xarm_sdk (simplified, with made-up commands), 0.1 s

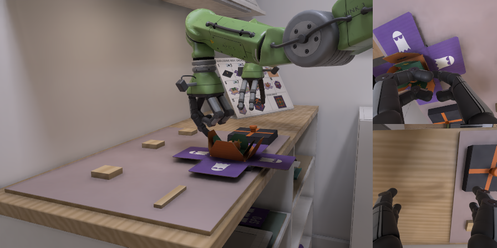R 437 -388 958, 0 0 -100, 0 100 0, 126, tips 19 -82 142, 18 81 142, -18 81 142, -18 -81 142. L 439 31 943, -5 0 -100, 92 -38 -5, 0, tips 0 0 147, 18 -11 109, -18 -11 108, -18 11 108. Base. Camera 111 828 1124, 43 -88 -18, -90 -43 -2
right.set_servo_cartesian([437.1, -387.8, 957.6, -180.0, 0.2, -180.0])
right.set_gripper_position(850)
right.move_thumb(18.6, -81.7, 142.1)
right.move_index(18.4, 81.4, 142.2)
right.move_middle(-18.4, 81.4, 142.3)
right.move_ring(-18.4, -81.4, 142.1)
left.set_servo_cartesian([438.5, 31.4, 943.1, -177.3, 0.9, 67.7])
left.set_gripper_position(0)
left.move_thumb(0.2, -0.3, 146.7)
left.move_index(18.4, -11.1, 108.6)
left.move_middle(-18.4, -11.4, 108.4)
left.move_ring(-18.4, 11.2, 108.2)
base.move(0.0, 0.0, 0.0)

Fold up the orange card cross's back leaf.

right.set_servo_cartesian([437.3, -387.8, 957.6, -179.9, 0.2, -180.0])
right.set_gripper_position(847)
right.move_index(18.4, 81.1, 142.1)
right.move_middle(-18.4, 81.5, 142.2)
right.move_ring(-18.4, -81.5, 142.0)
left.set_servo_cartesian([412.4, 31.0, 940.6, -179.6, -0.1, 67.7])
left.move_thumb(0.2, -1.3, 146.4)
left.move_index(18.4, -11.0, 108.7)
left.move_middle(-18.4, -11.7, 108.0)
left.move_ring(-18.4, 11.5, 107.9)
